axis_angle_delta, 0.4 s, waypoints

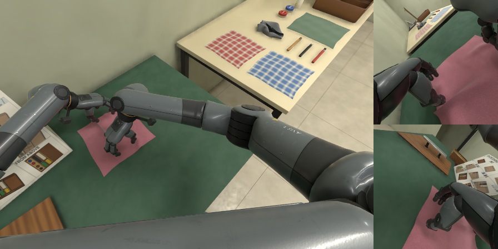R 425 200 40, -2 3 -100, -58 81 4, 51, tips 17 13 124, 27 80 124, 6 81 124, -13 40 66. L 579 299 42, 2 -3 -100, -59 81 -3, 53, tips 17 -12 124, 27 -81 124, 6 -81 125, -13 -40 67. Base. Head -6 58. Camera 119 -7 659, 52 -5 -85, -10 -100 0

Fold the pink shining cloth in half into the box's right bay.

right position: -0.2 0.5 0.1; rotation: -0.08 -0.04 1.00 6.1; gripper: 5.3; thumb: 0.0 -0.1 0.0; index: 0.0 0.1 0.0; middle: 0.0 0.0 0.0; ring: 0.0 0.0 0.1
left position: -1.0 1.5 0.6; rotation: 0.10 0.08 0.99 5.7; gripper: 5.2; thumb: 0.0 0.0 0.0; index: 0.0 0.0 0.0; middle: 0.0 0.0 0.0; ring: 0.0 0.0 0.0
base: 0.0 0.0 0.0
head: 0.2 0.0
